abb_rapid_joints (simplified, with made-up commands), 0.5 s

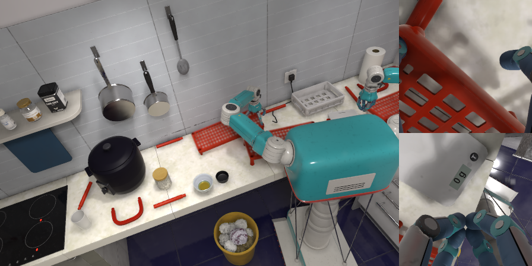R joints 85 85 -63 133 -70 91 83, 325 -286 210, 0 1 -100, -97 26 0, 4, tips 0 -9 124, 9 0 123, 0 9 124, -9 0 124. L joints 85 52 -85 78 -81 74 -36, 553 249 73, 2 -7 -100, 21 -97 7, 126, tips 0 49 121, 67 0 122, 0 -98 107, -83 0 117. Torso joints 416. Base. Camera -748 515 1297, 71 6 -70, -8 -98 -17
T_ROB_R: MoveAbsJ [85.4,85.3,-63.0,133.4,-70.4,90.5,83.2], v10, fine, tool0;
T_ROB_R: g_MoveTo 4.3;
T_ROB_R: Set_thumb [0.0,-8.6,123.7];
T_ROB_R: Set_index [8.7,0.0,123.4];
T_ROB_R: Set_middle [0.0,9.1,123.8];
T_ROB_R: Set_ring [-8.8,0.0,123.7];
T_ROB_L: MoveAbsJ [84.6,51.9,-85.2,77.9,-81.1,74.3,-36.0], v10, fine, tool0;
T_ROB_L: g_MoveTo 126.1;
T_ROB_L: Set_thumb [0.0,49.4,121.3];
T_ROB_L: Set_index [66.8,0.0,122.2];
T_ROB_L: Set_middle [0.0,-98.1,106.7];
T_ROB_L: Set_ring [-82.8,0.0,117.5];
Set_torso [416.4];
Set_base [0.0,0.0,0.0];

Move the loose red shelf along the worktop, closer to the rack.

T_ROB_R: g_MoveTo 2.7;
T_ROB_R: Set_middle [0.0,8.1,123.4];
T_ROB_L: MoveAbsJ [86.4,43.7,-84.9,74.4,-81.7,74.9,-33.1], v150, fine, tool0;
T_ROB_L: g_MoveTo 126.0;
T_ROB_L: Set_thumb [0.0,50.2,121.0];
T_ROB_L: Set_index [54.2,0.0,125.2];
T_ROB_L: Set_middle [0.0,-100.7,104.1];
T_ROB_L: Set_ring [-72.7,0.0,121.8];
